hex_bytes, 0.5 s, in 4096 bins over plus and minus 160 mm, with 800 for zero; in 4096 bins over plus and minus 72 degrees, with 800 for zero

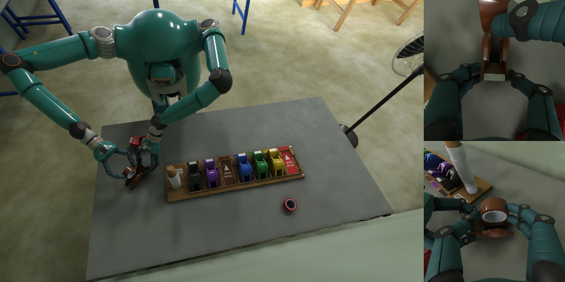R -334 768 298, 69 54 -49, -58 1 -82, 44, tips 0 -31 145, 12 30 147, -12 31 147. L -292 838 345, -39 73 -56, -82 0 57, 38, tips 0 28 145, 12 -27 146, -12 -27 146. Base. Camera 879, 2 87 50, 100 -3 0

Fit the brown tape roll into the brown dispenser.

72380189B8066B67F5C3B800800800800800800800800800800800800800800800D07800800800800800800800800800800800800
